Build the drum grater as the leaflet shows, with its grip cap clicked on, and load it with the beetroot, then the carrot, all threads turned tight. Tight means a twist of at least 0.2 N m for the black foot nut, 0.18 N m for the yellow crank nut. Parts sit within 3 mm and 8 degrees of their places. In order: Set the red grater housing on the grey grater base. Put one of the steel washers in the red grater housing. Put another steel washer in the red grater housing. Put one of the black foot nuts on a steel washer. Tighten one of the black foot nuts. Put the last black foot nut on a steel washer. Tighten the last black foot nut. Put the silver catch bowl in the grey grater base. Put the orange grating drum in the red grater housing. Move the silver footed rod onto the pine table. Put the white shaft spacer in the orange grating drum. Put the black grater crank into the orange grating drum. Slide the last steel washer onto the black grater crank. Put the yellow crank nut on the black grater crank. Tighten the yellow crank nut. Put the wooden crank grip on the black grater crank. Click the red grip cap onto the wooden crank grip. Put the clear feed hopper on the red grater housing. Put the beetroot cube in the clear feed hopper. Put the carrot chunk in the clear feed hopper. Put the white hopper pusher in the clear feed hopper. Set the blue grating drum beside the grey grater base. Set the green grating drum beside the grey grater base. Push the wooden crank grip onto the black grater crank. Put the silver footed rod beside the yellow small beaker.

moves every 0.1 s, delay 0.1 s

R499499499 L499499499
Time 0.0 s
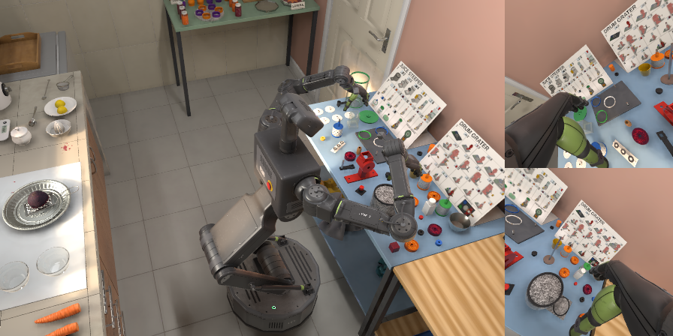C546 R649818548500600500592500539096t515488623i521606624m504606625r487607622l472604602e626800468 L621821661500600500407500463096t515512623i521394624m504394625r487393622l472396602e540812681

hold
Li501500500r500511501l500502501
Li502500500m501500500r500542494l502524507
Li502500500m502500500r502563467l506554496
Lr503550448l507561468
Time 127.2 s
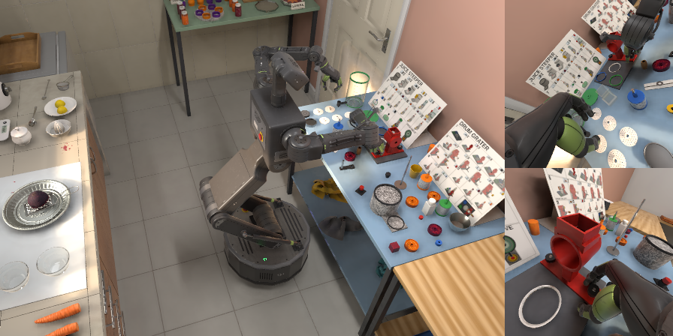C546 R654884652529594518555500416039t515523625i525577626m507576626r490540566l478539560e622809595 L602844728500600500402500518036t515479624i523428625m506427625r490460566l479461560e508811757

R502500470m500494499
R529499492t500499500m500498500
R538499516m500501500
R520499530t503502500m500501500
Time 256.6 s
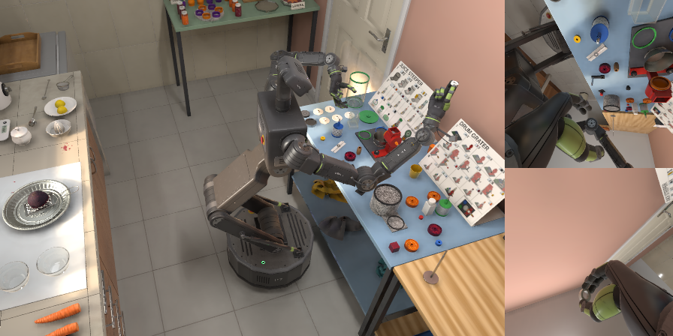C546 R692749603514402514541519589018t515529624i524562625m506562625r490543556l478542551e617838558 L615820675557502418543414527070t515496624i524411625m507411625r490460566l478461560e532814751

R498539534481502494500
R498541532481502494500
R498542529482501493500
R498543528482501493500
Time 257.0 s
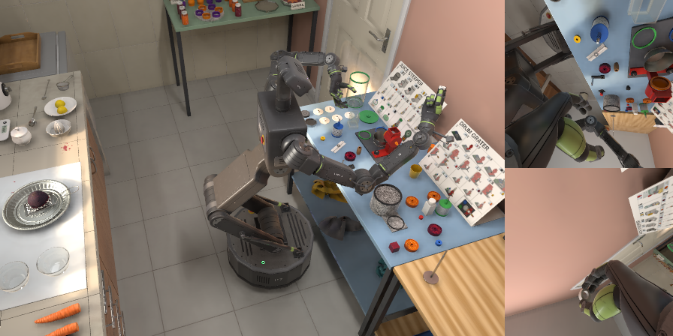C546 R691767619505409540547538580018t515529624i524562625m506562625r490543556l478542551e615842559 L615820675557502418543414527070t515496624i524411625m507411625r490460566l478461560e532814751

R497544526482501493500
R496546522482500493500 L502501498
R496547519481500493500 L517513498501503498500
R497548516481500494500 L533527497502506495500
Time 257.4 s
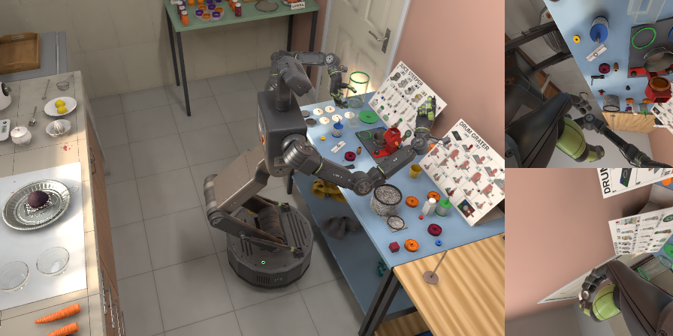C546 R689788631496423563552552567018t515529624i524562625m506562625r490543556l478542551e614845558 L618822675555502417542413526070t515496624i524411625m507411625r490460566l478461560e535815751

R497550514482499494500 L542534497503507495500
R496551511482499493500 L543535497503507495500
R495550508482498492500 L542534497503507494500
R494550506482498493500t503516496m500492497 L541533497503506494500
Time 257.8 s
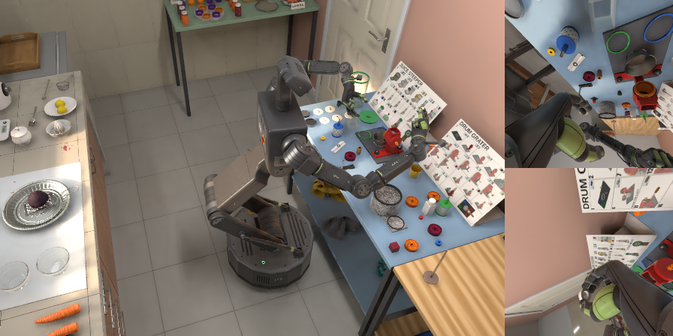C546 R688811637487443581558563553018t515529624i524562625m506562625r490543556l478542551e612848555 L636838674546501411537409518070t515496624i524411625m507411625r490460566l479461560e552824745

R493551502482498493500 L541533497503506494500
R493551499482497493500 L541534497503506494500
R494551496482497493500 L542533497503506495500
R494551494482497494500 L542532497503506495500
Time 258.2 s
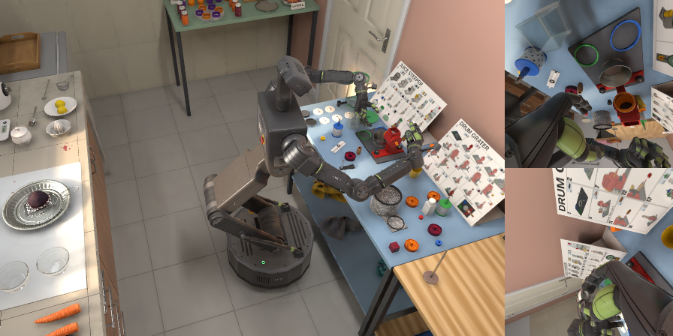C546 R685835638479469593563568537018t516529624i524561625m506561625r490543556l478542551e610849552 L654853673536501407531406511070t515496624i524411625m507411625r490460566l479461560e568831734

R494547491483496494500 L539530497503506495500
R493542489484496495500 L536528497503505495500
R493543487484496495500 L526519498502503496500
R493546487483495494500 L511508499501501498500
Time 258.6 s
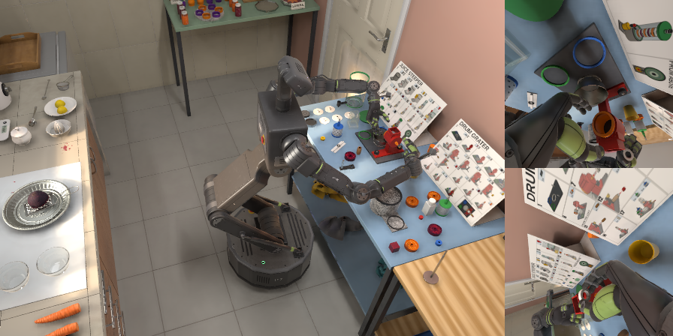C546 R683856634472494596567570524018t516529624i524561625m506561625r490543556l478542551e609850548 L669865672528502404526404506070t515496624i524411625m506411625r490460566l478461560e584833718

R494535490487496495500t501517495m500493497
R496515495
hold
hold
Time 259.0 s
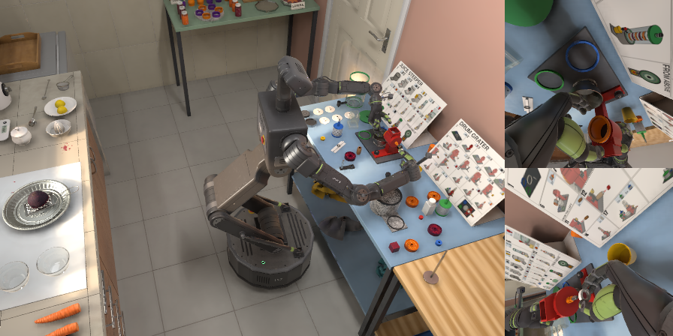C546 R681866631469506595569570518018t515529624i524561625m506562625r490543556l478542551e609851547 L669865672529502404525403505070t515496624i524411625m506411625r490460566l479461560e584833717

hold
hold
Lm500500501
L498498500
hold
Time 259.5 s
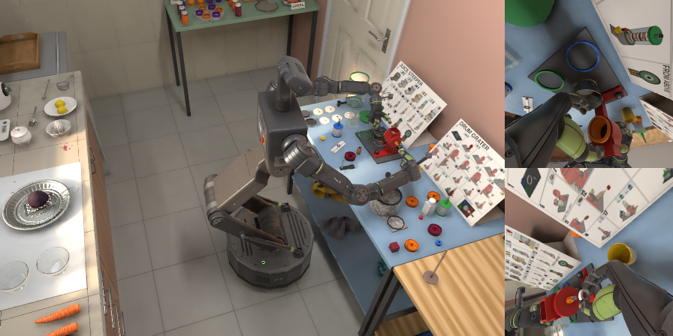C546 R682866631469506595569570518018t515529624i524561625m506562625r490543556l478542551e609850547 L669865672529502404526403505070t515496624i524411625m506411626r490460566l479461560e584833718

hold
Lt500499500i500501500m500501499
L500499495t500496500i500502500m500502499
L501499489t501485500i499507500m500507499r500500498l500500498
L501499486t502474498i499513500m500512499r500500497l501500497e505497495
